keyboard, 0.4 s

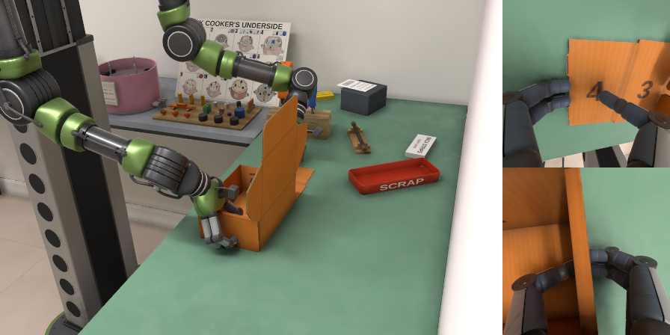R -72 686 913, 41 88 -23, -45 -2 -89, 4, tips 0 -11 128, 12 10 130, -12 10 131. L 71 691 1241, -7 98 -19, -43 -20 -88, 36, tips 0 26 130, 12 -28 131, -12 -28 130. Base. Camera 696, -2 48 88, 100 5 0

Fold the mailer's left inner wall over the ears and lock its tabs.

R> x4 L> a1 r11 s1 k4 j2 x14 index 0 2 -1 middle 0 1 0
